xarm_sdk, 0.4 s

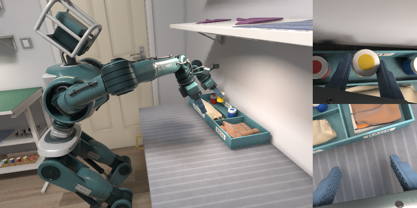R 564 -206 148, 43 1 -90, 0 -100 -1, 79. L 760 31 94, 63 -11 -77, -17 -99 1, 39. Base. Camera 302 -959 498, 9 92 -39, 99 -13 -7
right.set_servo_cartesian([563.7, -205.8, 147.9, -179.2, -25.3, -0.2])
right.set_gripper_position(613)
left.set_servo_cartesian([759.6, 31.2, 93.7, 179.6, -39.9, -9.4])
left.set_gripper_position(299)
base.move(0.0, 0.0, 0.0)

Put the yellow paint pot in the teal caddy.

right.set_servo_cartesian([563.7, -205.5, 147.9, -179.2, -25.3, -0.2])
left.set_servo_cartesian([761.6, 31.1, 58.5, 179.8, -40.1, -9.5])
left.set_gripper_position(261)
base.move(0.0, -0.3, 0.0)
